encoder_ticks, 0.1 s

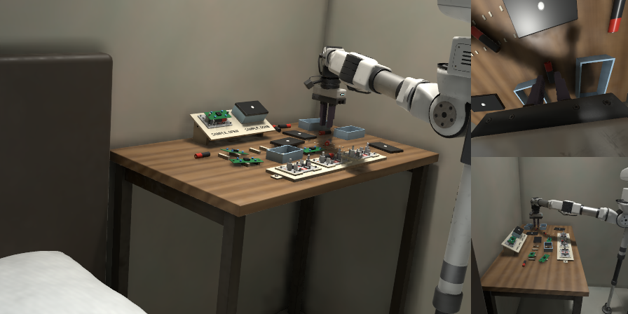R joints 9 97 102 39 75 89 -132, 850 -337 41, -2 -1 -100, 99 -10 -2, 21. Torso joints 528. Base. Camera -402 1391 480, 67 -70 -27, -70 -71 9
2155,3155,3208,2494,2900,3059,550,21,528,0,0,2048

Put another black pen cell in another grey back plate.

2158,3144,3212,2491,2904,3048,552,20,528,0,0,2048
